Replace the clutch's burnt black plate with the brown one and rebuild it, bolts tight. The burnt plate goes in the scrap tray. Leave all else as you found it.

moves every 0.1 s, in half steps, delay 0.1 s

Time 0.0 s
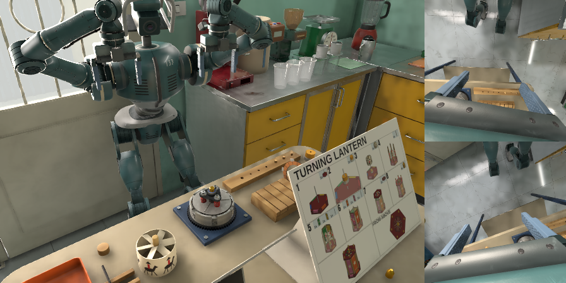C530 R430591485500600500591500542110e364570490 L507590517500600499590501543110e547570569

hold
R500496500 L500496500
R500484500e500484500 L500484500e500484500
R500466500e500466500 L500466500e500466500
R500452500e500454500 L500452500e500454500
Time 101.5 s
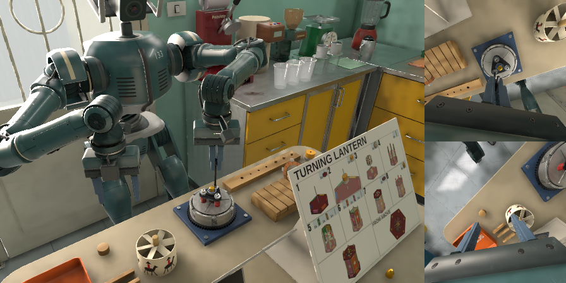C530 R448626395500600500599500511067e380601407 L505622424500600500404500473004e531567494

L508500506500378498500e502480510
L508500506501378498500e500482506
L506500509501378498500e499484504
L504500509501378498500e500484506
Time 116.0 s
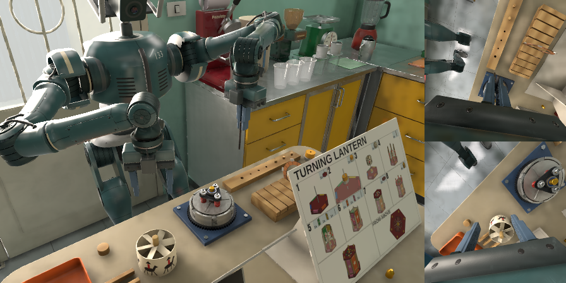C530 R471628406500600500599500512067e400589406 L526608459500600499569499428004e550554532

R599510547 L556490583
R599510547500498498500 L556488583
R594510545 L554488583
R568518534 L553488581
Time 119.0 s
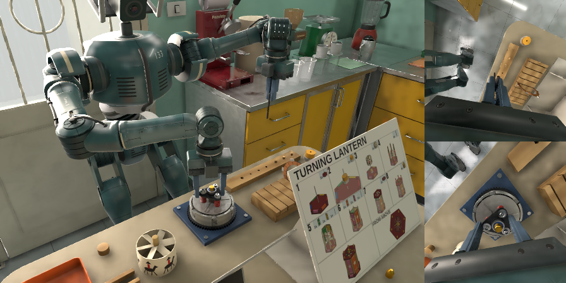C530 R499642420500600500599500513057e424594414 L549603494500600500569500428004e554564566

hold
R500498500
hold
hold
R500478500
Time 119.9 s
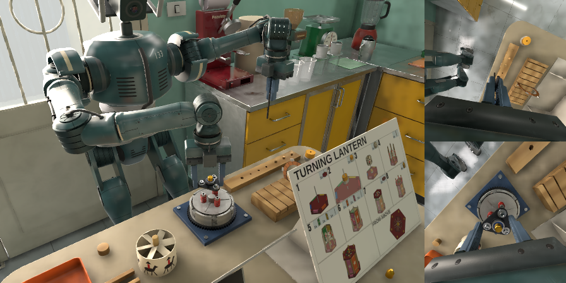C530 R497632419501600500599499513057e422589412 L549603494500600500569500428004e554564566

R427490465
R416500461
R416500459
R416500459
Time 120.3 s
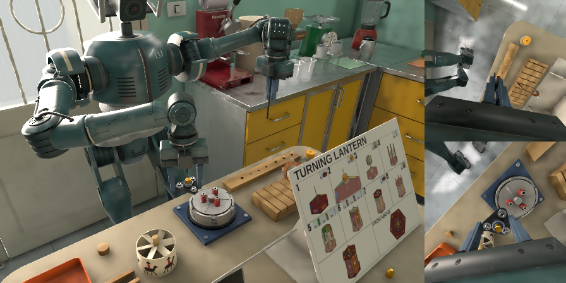C530 R480631411501600500599499513057e406590407 L549603494500600500569500428004e554564566

R416500459
R416500461
R416500461
R416500459
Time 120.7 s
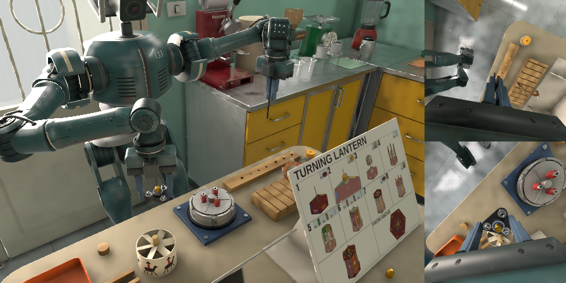C530 R462631403501600500599499513057e388590405 L549603494500600500569500428004e554564567

R416500459
R416500461
R418500461
R418504461
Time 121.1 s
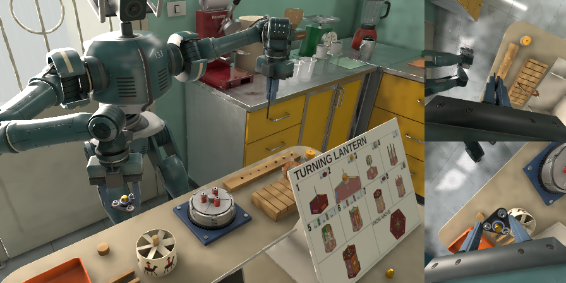C530 R444631394501600500599499513057e371590407 L549603494500600500569500428004e554564567

R425514463
R448542474
R474570486
R491582496
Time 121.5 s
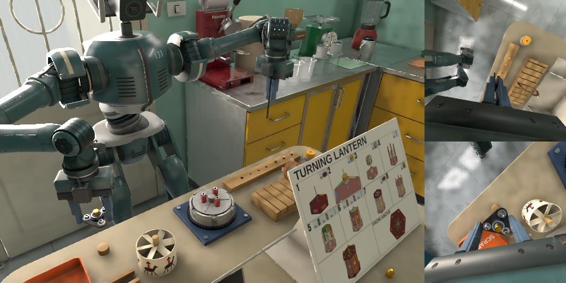C530 R433640389500600501599500513056e361592410 L549603494500600500569500428004e554564567

R498578499
R500564500
R502550500
R502538500
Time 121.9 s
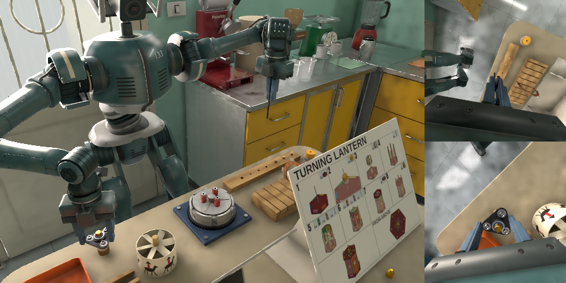C530 R432654388500600500599500513057e361597411 L549603494500600500569500428004e554564566

R500530502
R500520500
R500512500
R500506500
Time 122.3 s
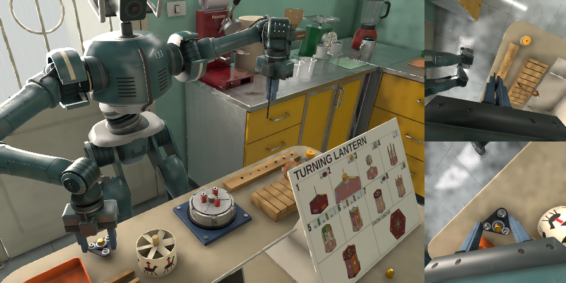C530 R432659389500600500599500513057e361598411 L549603494500600500569500428004e554564566

hold
hold
R500500500
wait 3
R500500500500500500514
R500500500500500500511
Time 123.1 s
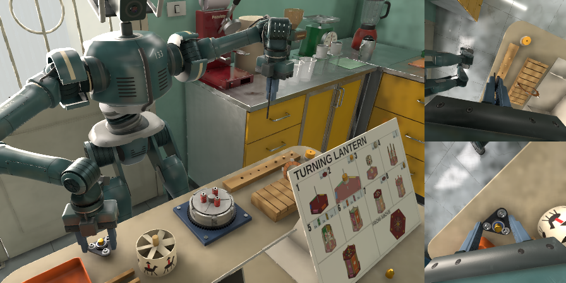C530 R432659389500600500599500513058e361598411 L549603494500600500569500428004e554564566

hold
hold
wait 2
R500476500
R500450500
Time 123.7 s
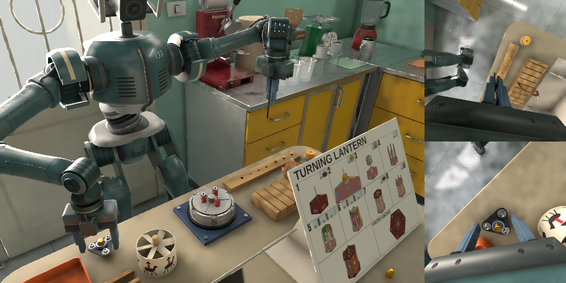C530 R432658389500600500599500513068e361598411 L549603494500600500569500428004e554564566

R500422500
R502410501
R516410506500496500500
R535426516500492502460
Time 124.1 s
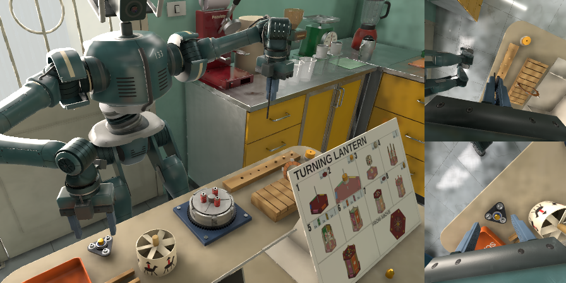C530 R433642389501600500599499513068e362593410 L549603494500600500569500428004e554564566

R561456528500486502500
R583486537500482500500
R593500541500480500500
R595500540500480500500
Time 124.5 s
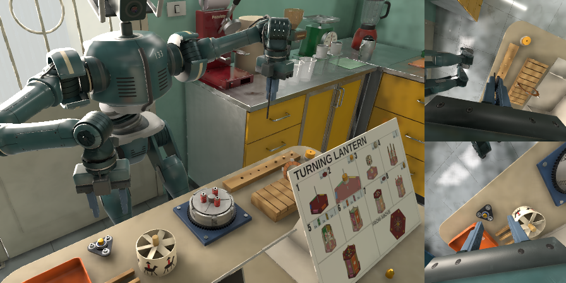C530 R447634395500600500597500524044e376592406 L549603494500600500569500428004e554564566

R595498540500480500500
R595500542500480500500
R593502543500480498500
R593504543500478498500
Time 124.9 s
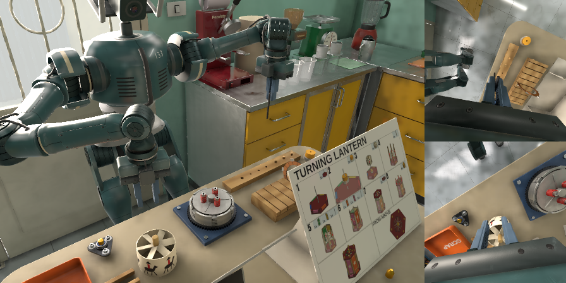C530 R467634404499600500593500538028e396593405 L549603494500600500569500428004e554564566

R595504540500478500500
R595506540500480500500
R593508543500480498500
R589510542500480498500
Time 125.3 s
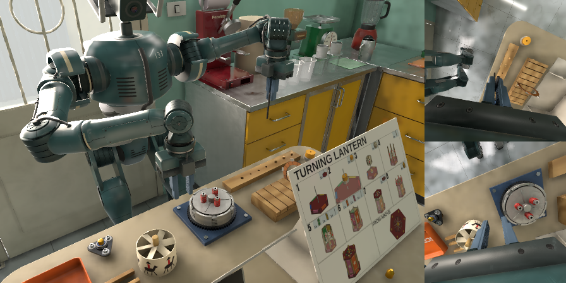C530 R487635412499600500586500552028e416592410 L549603494500600500569500428004e554564566

R574508533500484498500
R555506523500488498500
R530502511
hold
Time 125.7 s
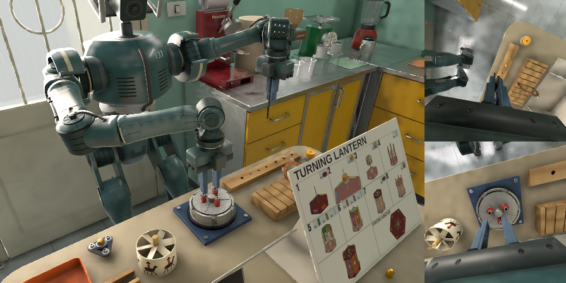C530 R501636419500600500579500561028e427591415 L549603494500600500569500428004e554564566

R500500500500500500500
hold
hold
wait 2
R500516500
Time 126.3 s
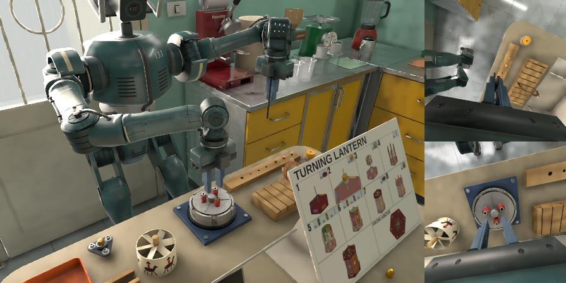C530 R502636419500600500579500561028e427591415 L549603494500600500569500428004e554564566

R500530500
R500536500
R502532500
R500532500
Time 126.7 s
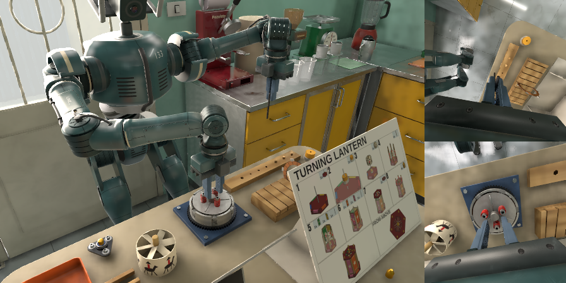C530 R502643419500600500579500561028e427594416 L549603494500600500569500428004e554564566

R500528500
R500518500
hold
hold
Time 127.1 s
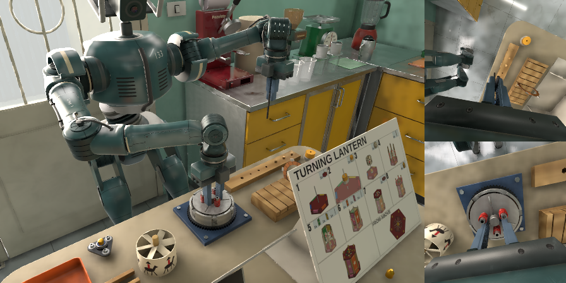C530 R502647419500600500579500561028e427596416 L549603494500600500569500428004e554564566

R500498500500500500482
hold
hold
hold
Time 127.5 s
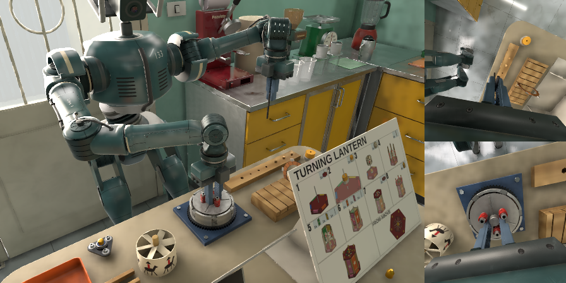C530 R502647419500600500579500561019e427596416 L549603494500600500569500428004e554564566

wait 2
R500490500
R500480500
R500476500
R498476500
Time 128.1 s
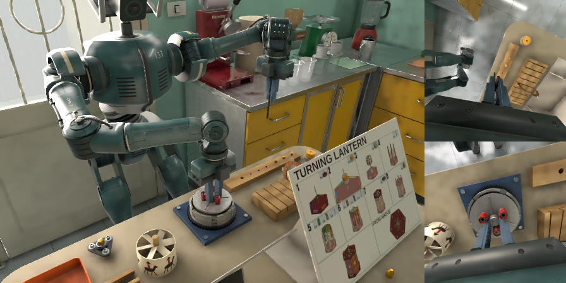C530 R502644419500600500579500561019e427595416 L549603494500600500569500428004e554564566

R500474500
R500474500
R500472502
R498468500
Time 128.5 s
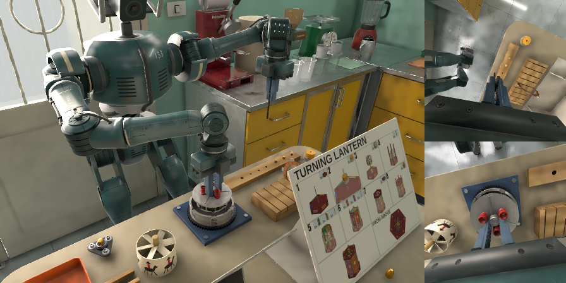C530 R502639419500600500579500561019e427592415 L549603494500600500569500428004e554564566

R489462497
R473462492
R449476486
R431492480
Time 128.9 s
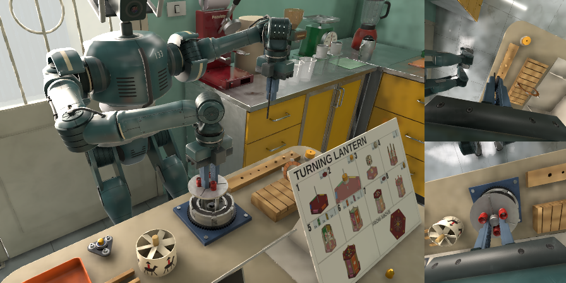C530 R496632418500600500579500561019e422589412 L549603494500600500569500428004e554564566

R420500477
R420500477
R420500477
R422502478
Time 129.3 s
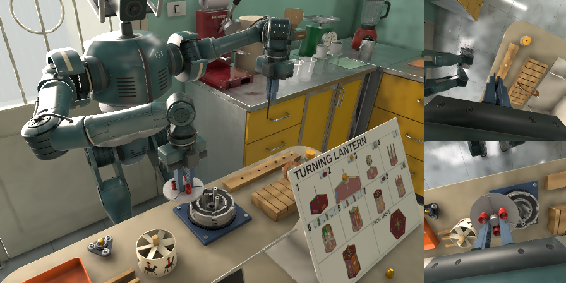C530 R479632413500600500579500561019e406591407 L549603494500600500569500428004e554564567

R422506478
R427514479
R447534485
R469556491
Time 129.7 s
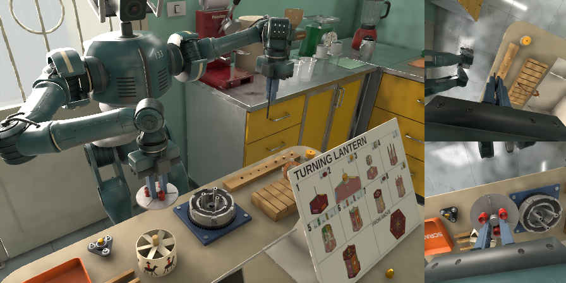C530 R465635408500600500579500561019e391593405 L549603494500600500569500428004e554564566

R488568495
R497572497
R500570500
R500566502
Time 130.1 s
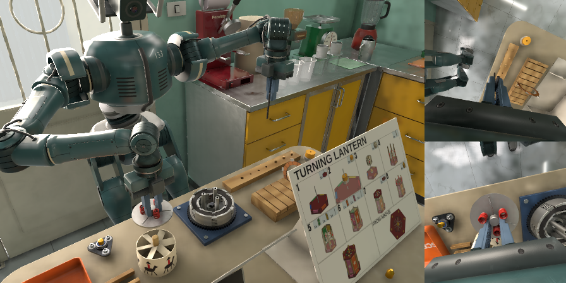C530 R463651408500600501579500561019e388599406 L549603494500600500569500428004e554564566

R500550502
R500532500
R500518500
R500510500
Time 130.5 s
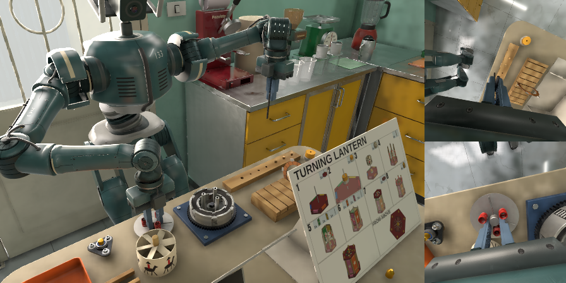C530 R463659408500600500579500561019e388603407 L549603494500600500569500428004e554564566

R500504500
R500502500
hold
hold
R500500500
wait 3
R500500500500500500514
R500500500500500500509
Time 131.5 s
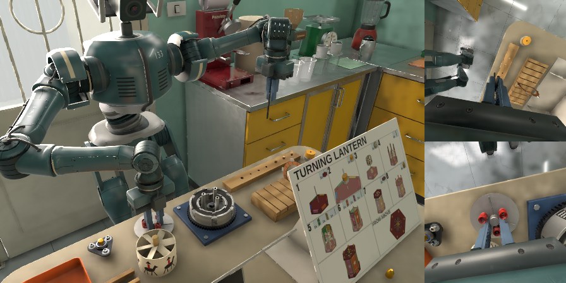C530 R463659408500600500579500561020e388603407 L549603494500600500569500428004e554564566

hold
hold
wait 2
R500472500
R500444500500502500500
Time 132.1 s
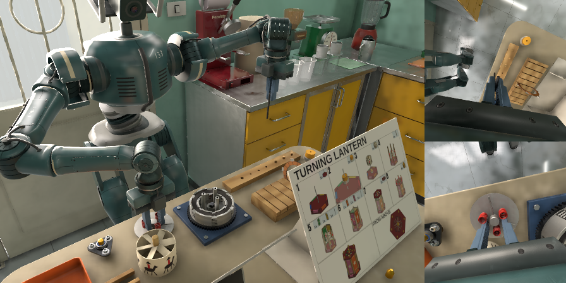C530 R463659408500600501579500561028e388602407 L549603494500600500569500428004e554564566

R505422503503510497500
R511418510509520496500
R519428518517538494500
R527446524523554492500
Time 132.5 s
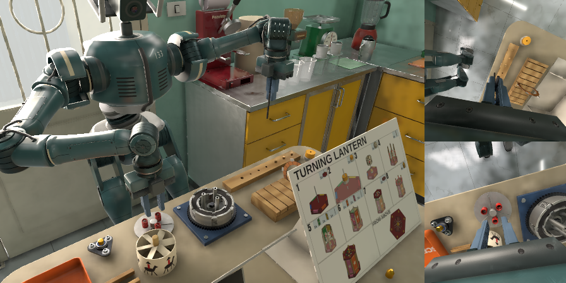C530 R465643409503600505585495552028e389597406 L549603494500600500569500428004e554564566

R531462525526560489500
R533470525526562489500
R533478527528564489500
R538482528528564489496
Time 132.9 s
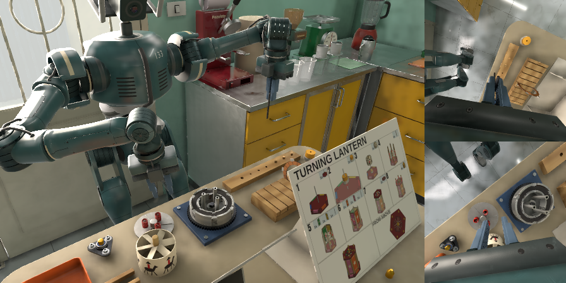C530 R471635415515597519598483508028e389598406 L549603494500600500569500428004e554564566

R540486527526562489500
R542492529526562489500
R545498530526562487500
R547504530526564487500
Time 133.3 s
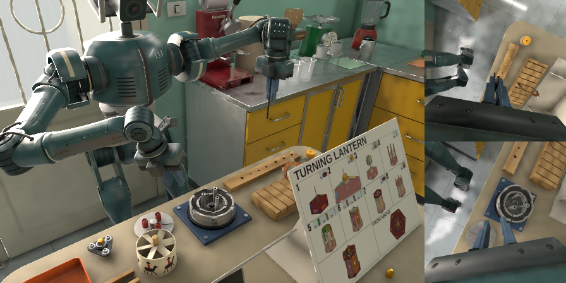C530 R480632421534590526589478460024e389602407 L549603494500600500569500428004e554564566

R547506530526564489500
R547506530528562489500
R549506529528562489500
R549508529526564489500
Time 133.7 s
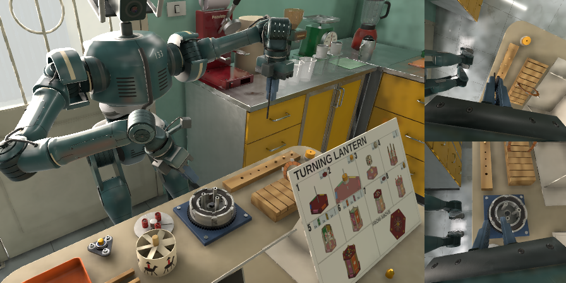C530 R490633427553582523559484421024e389607408 L549603494500600500569500428004e554564566

R547510530526564489500
R544514526526560487500
R531526517518544491500
R517538510511526495500
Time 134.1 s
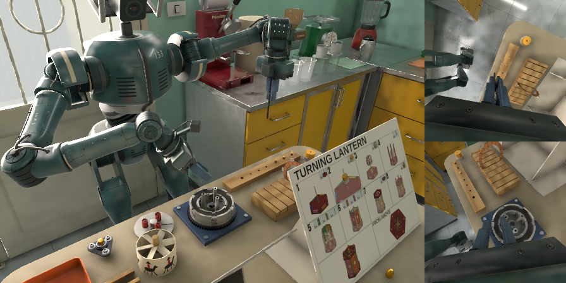C530 R500636433566574511519497402024e392614410 L549603494500600500569500428004e554564566

R507528504
hold
hold
hold
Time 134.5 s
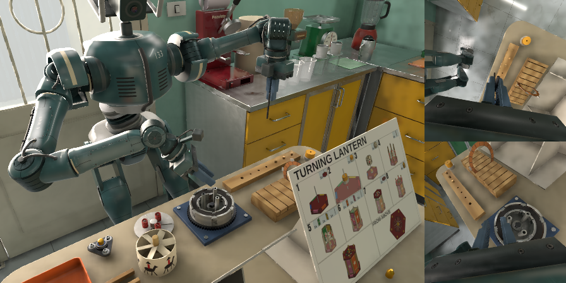C530 R501641434568573508511500401024e393616411 L549603494500600500569500428004e554564566

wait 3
R500516498
R500532498500502500500
R500536498
R500528500
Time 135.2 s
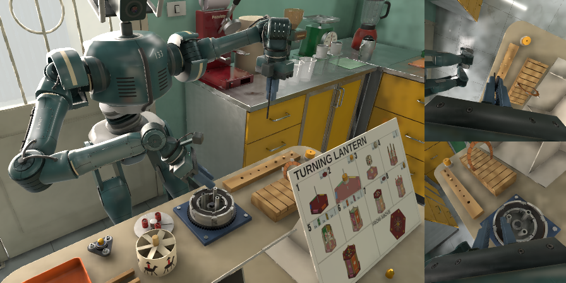C530 R501645433568573508511500401024e392618412 L549603494500600500569500428004e554564566

R500520500
R500512500
R500506500
hold
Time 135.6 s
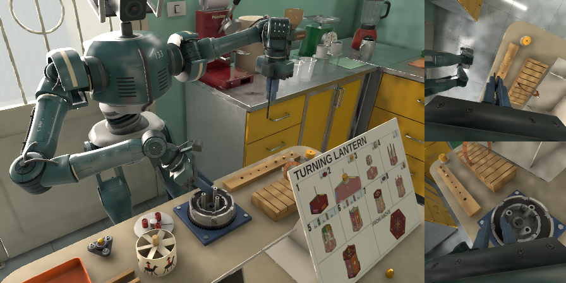C530 R501648433568573507511500401024e391620413 L549603494500600500569500428004e554564566

hold
R500500500500500500476
hold
hold
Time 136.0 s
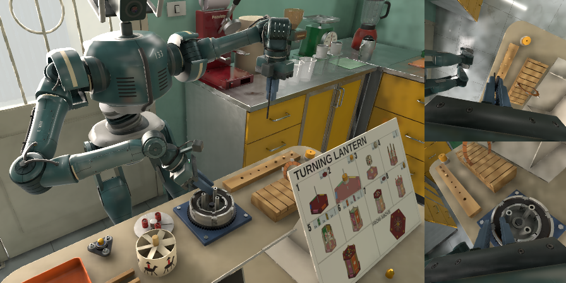C530 R501648434568573507511500401017e391620413 L549603494500600500569500428004e554564566

hold
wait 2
R500494498
R500488498
R500478498
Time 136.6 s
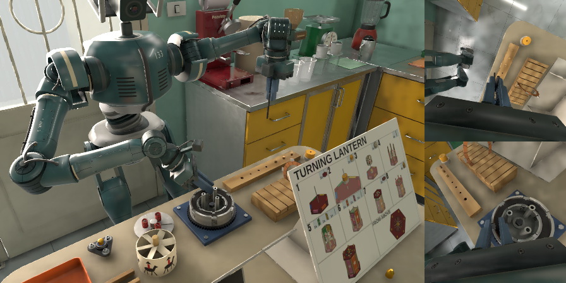C530 R501647434568573508511500401017e391619413 L549603494500600500569500428004e554564566

R500470498
R500454500
R497438497
R487434491
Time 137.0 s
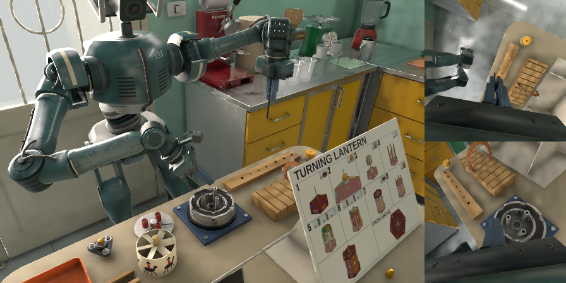C530 R501638433568573507510500401000e393615411 L549603494500600500569500428004e554564566

R482450484
R487478491
hold
hold
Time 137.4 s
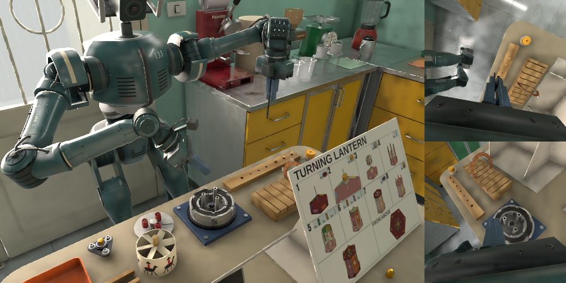C530 R498632431568573507510500401000e391612410 L549603494500600500569500428004e554564566

R510516508500500500524
R518532516
R516542515
R508542506
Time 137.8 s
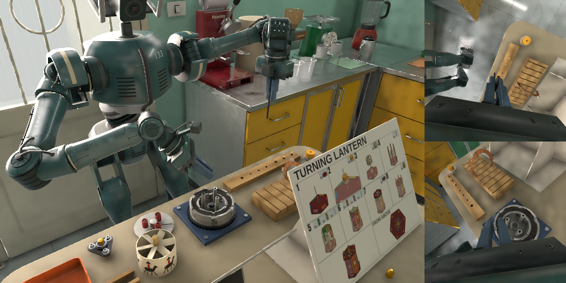C530 R501637433568573507511500401022e393615411 L549603494500600500569500428004e554564566

R500528500
hold
hold
hold
hold
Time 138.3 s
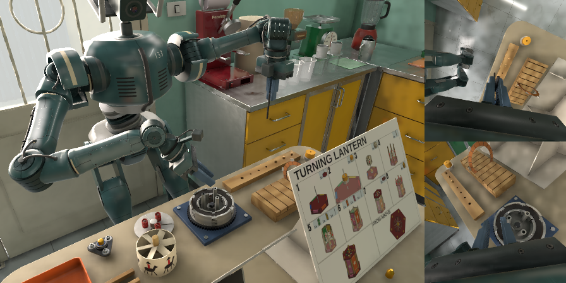C530 R501641433568573507511500401024e392617412 L549603494500600500569500428004e554564566

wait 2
R500518500
R502534500
R500538500
R500528500
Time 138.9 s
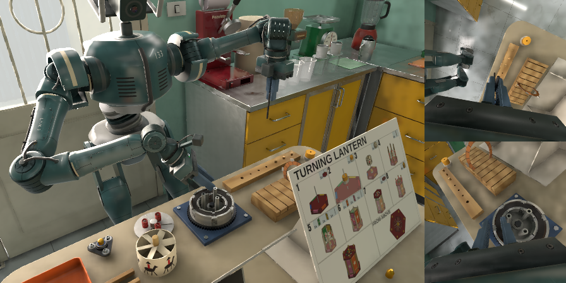C530 R501646433568573507511500401024e392619413 L549603494500600500569500428004e554564566

R500520500
R500512500
hold
R500504500
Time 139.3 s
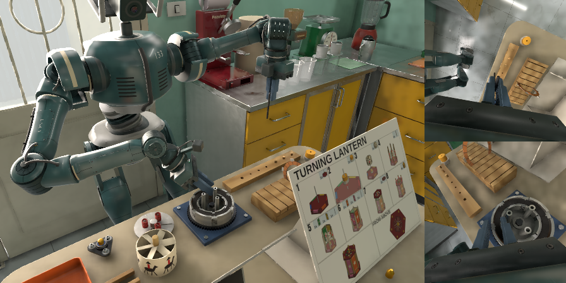C530 R501648433568573507511500401024e391620413 L549603494500600500569500428004e554564566

hold
hold
R500502500500500502476
hold
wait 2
